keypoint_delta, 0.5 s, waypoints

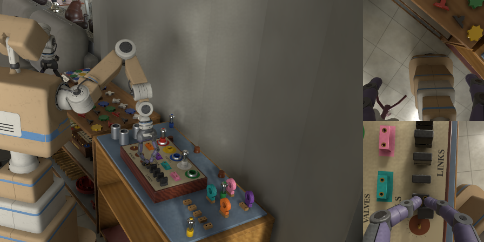R -85 965 1483, 12 97 -23, -87 0 -49, 3, tips 0 -11 145, 0 9 146. L -627 824 1919, 0 100 0, 97 0 -23, 126, tips 0 75 146, 0 -74 147. Base. Camera 1079, 3 46 89, 100 -6 0

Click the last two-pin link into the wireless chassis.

R471510540571472468497473424t500479501i500522501 L500500501 B500500500
